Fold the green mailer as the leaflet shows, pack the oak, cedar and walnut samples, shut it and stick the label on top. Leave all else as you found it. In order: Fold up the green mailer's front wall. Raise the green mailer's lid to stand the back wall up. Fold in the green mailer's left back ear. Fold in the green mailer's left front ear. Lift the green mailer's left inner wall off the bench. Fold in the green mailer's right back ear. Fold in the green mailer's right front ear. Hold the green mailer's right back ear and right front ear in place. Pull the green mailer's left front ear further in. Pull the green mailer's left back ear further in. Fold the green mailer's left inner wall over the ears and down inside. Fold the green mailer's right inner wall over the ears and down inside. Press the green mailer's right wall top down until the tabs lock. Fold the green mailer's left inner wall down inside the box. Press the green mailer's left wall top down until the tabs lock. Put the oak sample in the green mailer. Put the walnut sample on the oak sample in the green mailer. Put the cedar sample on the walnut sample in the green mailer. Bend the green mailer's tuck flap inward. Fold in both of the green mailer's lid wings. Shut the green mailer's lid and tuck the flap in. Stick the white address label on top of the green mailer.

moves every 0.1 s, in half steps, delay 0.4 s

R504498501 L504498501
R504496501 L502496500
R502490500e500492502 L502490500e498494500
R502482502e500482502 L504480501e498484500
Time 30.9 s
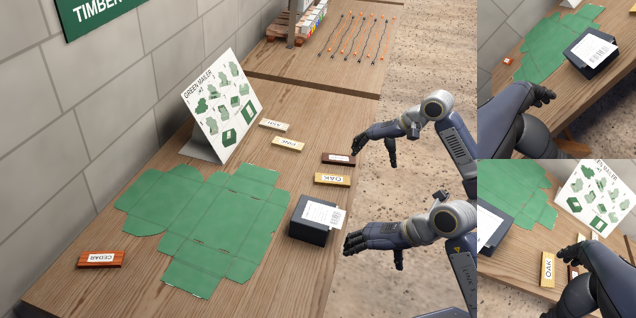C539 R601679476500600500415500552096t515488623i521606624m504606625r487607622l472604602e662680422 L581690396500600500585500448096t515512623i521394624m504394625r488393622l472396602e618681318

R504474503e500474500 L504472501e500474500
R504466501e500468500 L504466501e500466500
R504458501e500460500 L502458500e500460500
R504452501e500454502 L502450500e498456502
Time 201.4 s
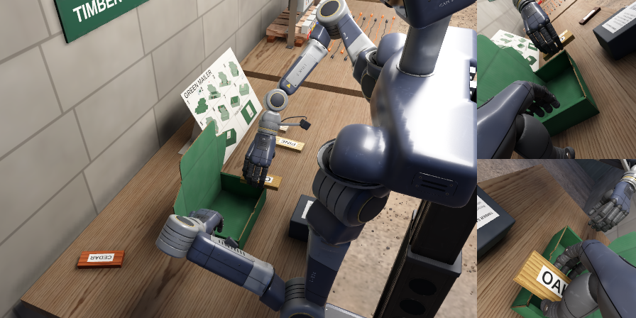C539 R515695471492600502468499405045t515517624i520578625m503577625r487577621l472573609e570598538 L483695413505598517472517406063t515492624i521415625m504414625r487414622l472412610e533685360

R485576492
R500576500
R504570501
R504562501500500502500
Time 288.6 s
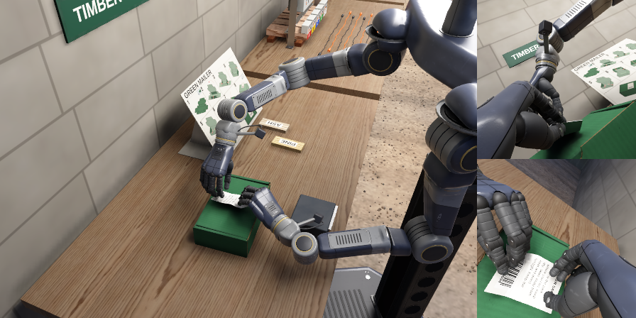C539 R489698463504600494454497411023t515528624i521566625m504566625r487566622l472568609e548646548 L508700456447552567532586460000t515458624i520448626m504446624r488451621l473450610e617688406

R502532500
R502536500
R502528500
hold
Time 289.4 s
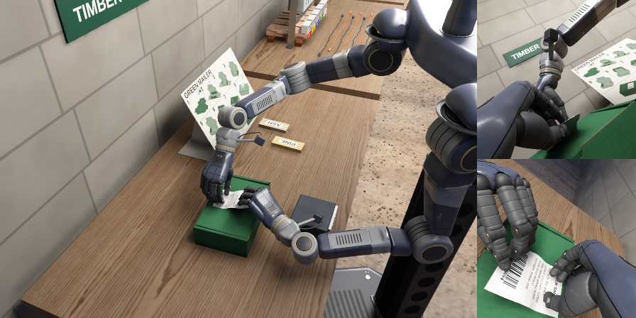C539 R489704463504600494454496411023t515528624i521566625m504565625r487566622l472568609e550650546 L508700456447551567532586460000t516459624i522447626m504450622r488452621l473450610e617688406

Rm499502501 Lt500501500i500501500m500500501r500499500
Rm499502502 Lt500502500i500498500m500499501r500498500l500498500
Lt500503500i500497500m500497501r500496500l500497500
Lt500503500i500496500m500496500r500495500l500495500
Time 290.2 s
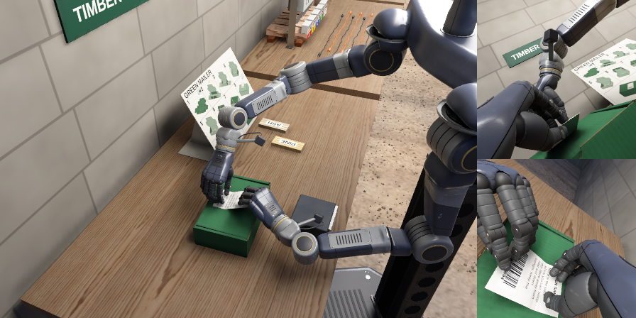C539 R489704463504600494455496411023t515528624i521566625m504565625r487566622l472568609e549650546 L508700456447551567532586460000t516462625i522446626m504448623r488451621l473448610e617688406

Lm500497501r500495500l500495500
Rt499499501 Lt499503499
Rt498499501m500502502
Lt500499500r500499500
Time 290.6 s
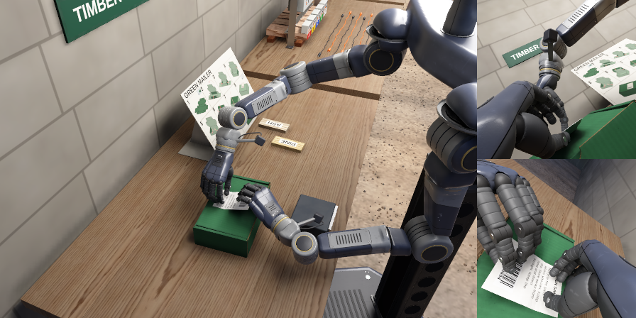C539 R489704463504600494455496411022t515528624i521566625m504565625r487566622l472568609e549650546 L508700456447551567532586460020t516471625i522435626m504437624r487439621l473437610e617688406

Lt500498500
Rt497498500 Lt500497501
Lt500496501
Rm501503501 L505500495
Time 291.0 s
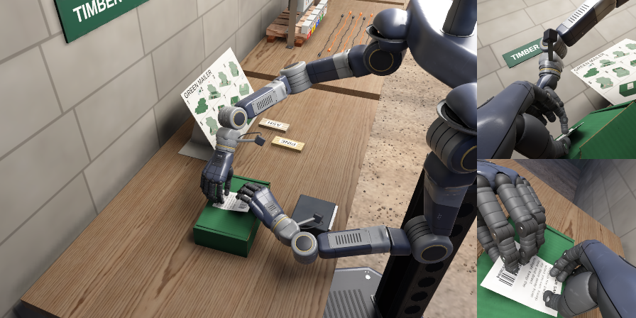C539 R489704463504600494454496411022t516529624i521566625m504566625r487566622l472568609e549650546 L508700456447551567532586460031t515479623i521432626m504433625r487433621l473431610e616688406

L514500490
Rt496498500 L519500485
R504514503500498498500 L519500481
Rm500503501 L509498471494500497500
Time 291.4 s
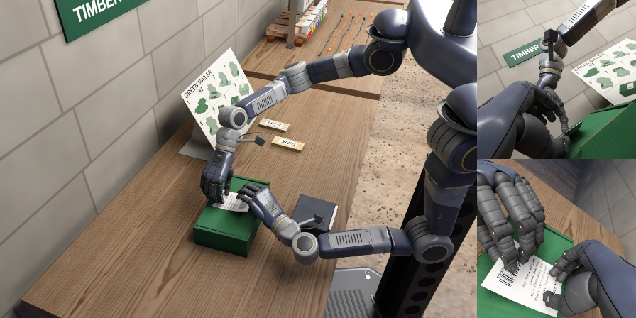C539 R488704463504600494454496411022t516528625i521566625m504565626r487566622l472568609e549650546 L508700456447551567532586460029t515476624i521432626m504433625r487432621l473431610e617688406

L488492458489500492500
Rt496497500 L475490450486500488500
L470490445484500485500
R502512502 L475500452486500488500
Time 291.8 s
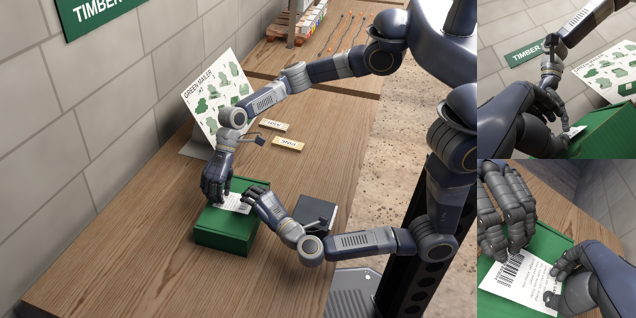C539 R489704463504600494454496411022t516528624i521566625m504566625r487566622l472568609e549650546 L512700453447552567532586460027t515474625i521432626m504433625r487432621l473431610e620688407

Rt497498501 L483512469489500492500
Rt499504499i500498499m499500500 L492522487
Rt500507499i500496499m500499500 L499526496
R508512501 L500520500
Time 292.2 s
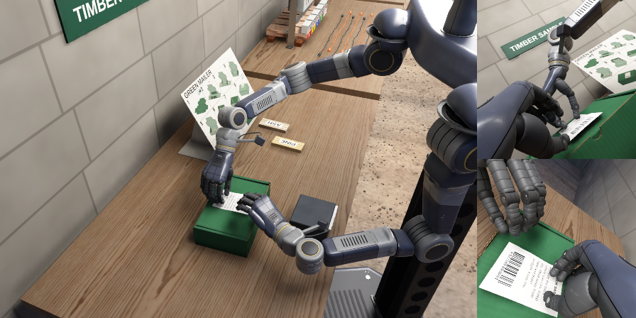C539 R489704463504600494455496411022t516528624i521566625m504566625r487566622l472568609e549650546 L508698443452562562538578451027t515474625i521432626m504433625r487432621l473431610e615688407

R517512497m500498500
R527512494 L502508502t500505501
R531510493t501499501i500501501 L502506502t499507502
R531510493t501496501m500502501e509504507 Lt499509502
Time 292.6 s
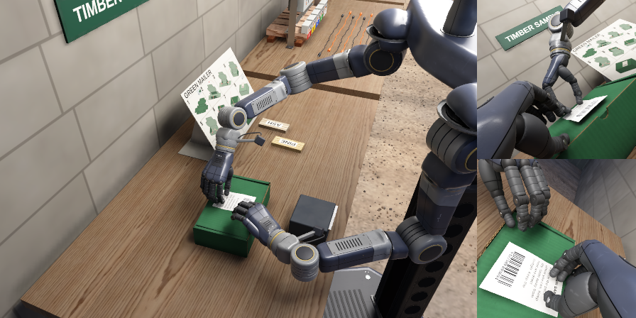C539 R489704463504600494455496411020t515530624i521564624m504566625r487566622l472568609e549650546 L506702438454566559541575448024t515472624i521432626m504433625r487432621l473431610e612688406

R531510493t501494501i500502500e507502507 Lt499510502
R531510493i500501500e507504507 Lt499511502
R531510493t502494502 Lt499512502
R531510493i500501501 Lt499514502
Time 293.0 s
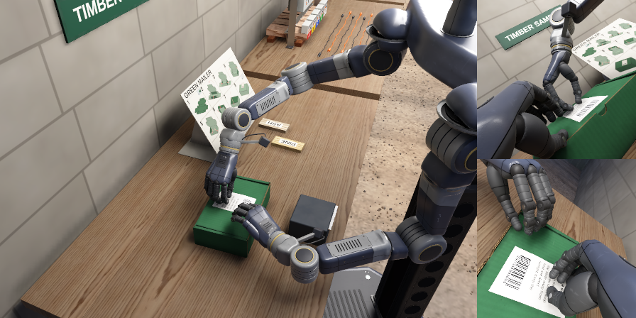C539 R492705462504600494455496411011t514537622i521562624m504563624r487566622l472568609e551651547 L506703438454566559541575448020t515468623i521432626m504433625r487432621l473431610e612688406

R531510493i500501500 Lt499515502
R532510491t502495501 Lt499515502
R532510491 Lt499516502
R532510491 Lt499517502
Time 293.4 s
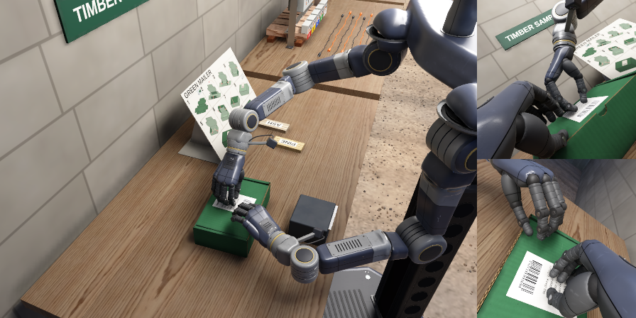C539 R498705460504600494455496411015t514534622i521564625m504564624r487566622l472568609e552651549 L506703438454566559541575448021t515468623i521432626m504433625r487432621l473431610e612688406

R531510493 Lt499517502
R525510494t502499501i500499500 Lt499518502
Ri500498500 Lt499519502
Rt502500501
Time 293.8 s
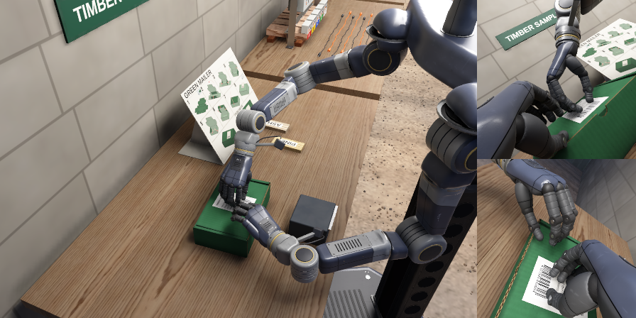C539 R502705459504600494455496411016t514533623i521565625m504564624r487566622l472568609e554652550 L506703438454566559541575448022t515469624i521432626m504433625r487432621l473431610e612688406

Rt502499501 Lt499520502
Rt502498501i500501500
Rt501497501 Lt499521502
Rt501496501
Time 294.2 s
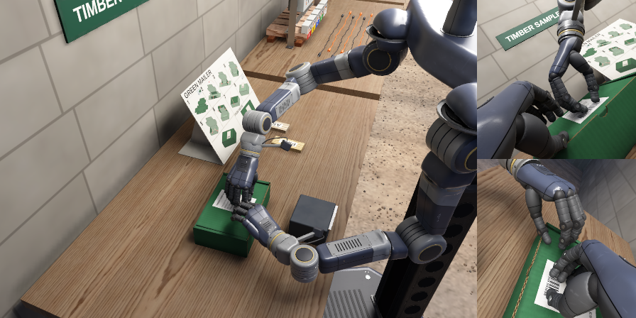C539 R507705458504600494455496411016t513533623i521564625m504564624r487566622l472568609e555653551 L505703438453566559541575448023t515470624i521432626m504433625r487432621l473431610e612688406

R506492499t501494501i500502500m500503501r500502500l500502500 L502496500t499531500i500492500m500492500r500492500l500491500
R506460499t501487502i500510501m500510502r500509501l500508501e491478509 L502470500t499542497i500484499m500483500r500488501l500483500
R510432512498504502500t500480501i500518501m500518501r500515500l500514501e500472526 L505450497t499544495i500484500m500483500r500487501l500483500
R526430538495506505500t500481500i500518500m500518500l501514500e529480547 L505442493498502498500t500534494r500489500
R543440563493508507500r500511499l501509499e561492566 L507442469494506497500i500496500
R552448581493510509500r500507500l500506499 L510450433489512494500t502496501
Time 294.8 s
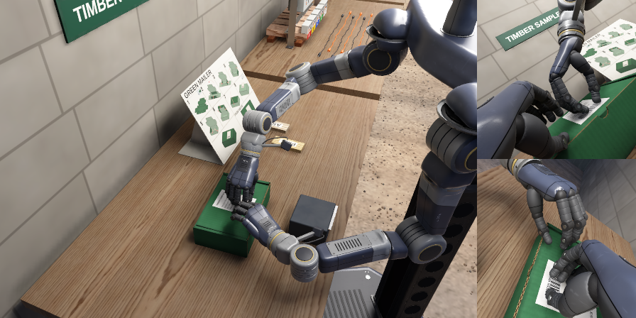C539 R507705458505600494455497411019t515531624i521565625m504565625r487566622l472569609e555653551 L505702438454566559541575448029t515475624i521431626m504431625r487430621l473429610e612688406

R555452589493512509500m500501500 L511460403485516492500t500479504l499499500
R555454591493512509500t500499500 L509464388485518490500t499477504
R555456591493512509500e629492554 L510464384483518489500t499483502
R555456589493512509500e635488541 L512464384483518489500l500499499
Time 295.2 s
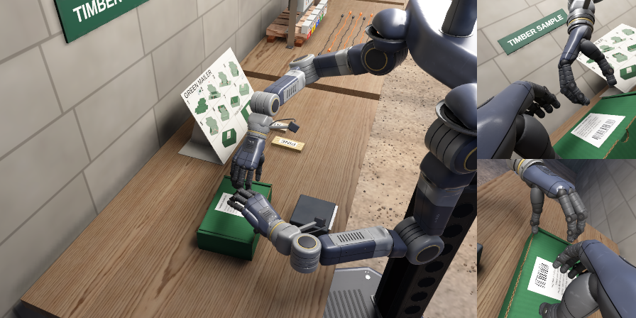C539 R510692463502600492452494412056t515512625i521583626m504583626r487581622l473583610e561649561 L506692437455568559541574446087t515516620i521415626m504415625r487416622l473412609e610688406

R557456590493512509500e644486526 L510472410487516492500t500496500
R557456592493510509500 L507486457493508495500
R544466571493508507500
R523482536 Ll499498499
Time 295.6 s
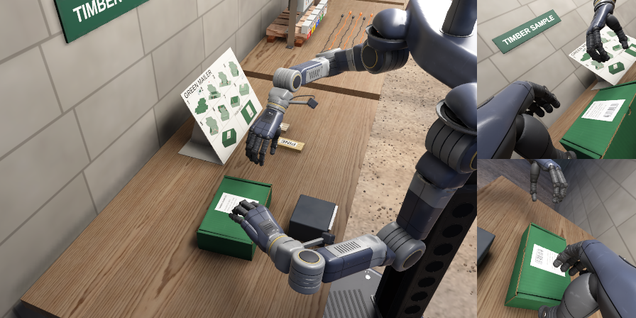C539 R522682482493599486445484418062t515508624i521585625m504586625r487586622l472588609e587649575 L508683416466576555539565435069t515498624i521414626m504414625r487414622l472411609e594686398

hold
hold
hold
hold
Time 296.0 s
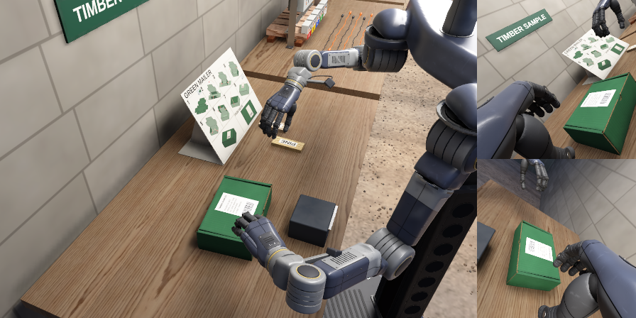C539 R533671503483597480440474425062t515508624i521585625m504586625r487586622l472588609e618647577 L510679400475582552536558427063t515492624i521414626m504414625r487414622l473413610e586682392

hold
R506500503 L506498501
R504500503
hold
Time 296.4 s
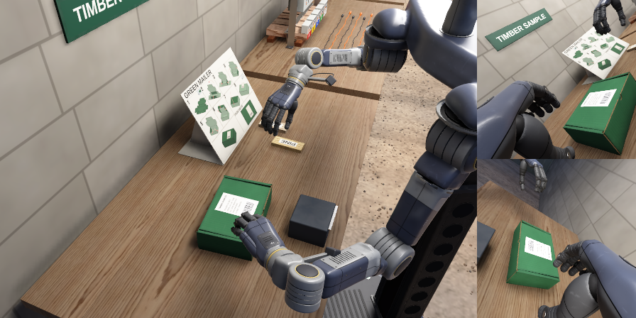C539 R534671504484597480439474425062t515508624i521585625m504586625r487586622l472588609e619646577 L509679401475582552536557426063t515492624i521414626m504414625r487414622l473415610e586682392

hold
hold
hold
hold
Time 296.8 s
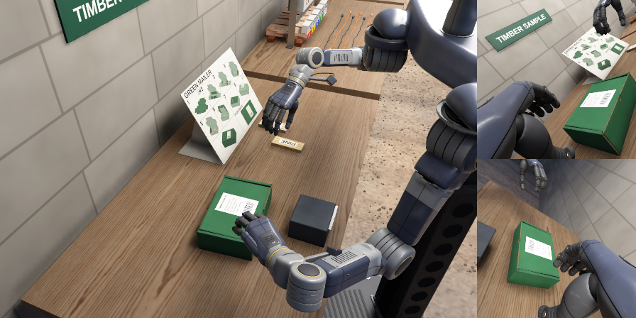C539 R534671504484597480439474425062t515508624i521585625m504586625r487586622l472588609e619646577 L510679401475582552536557426063t515492624i521414626m504414625r487414622l473415610e586682392

hold
hold
hold
hold
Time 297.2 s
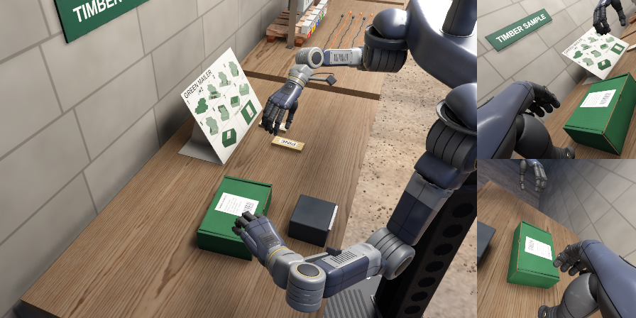C539 R534671504484597480439474425062t515508624i521585625m504586625r487586622l472588609e619646577 L510679401475582552536557427063t515492624i521414626m504414625r487414622l473415610e586682392

hold
hold
hold
hold
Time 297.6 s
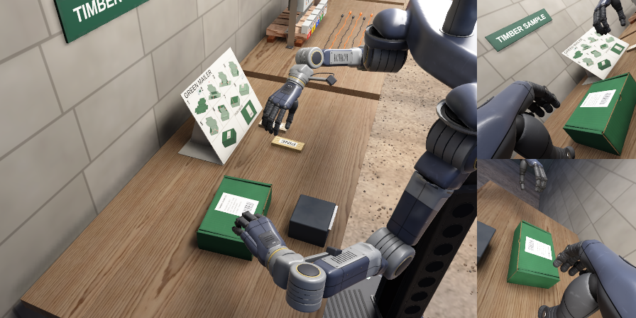C539 R534671504484597480439474425062t515508624i521585625m504586625r487586622l472588609e619646577 L510679401475582552536557426063t515492624i521414626m504414625r487414622l473415610e586682392

done
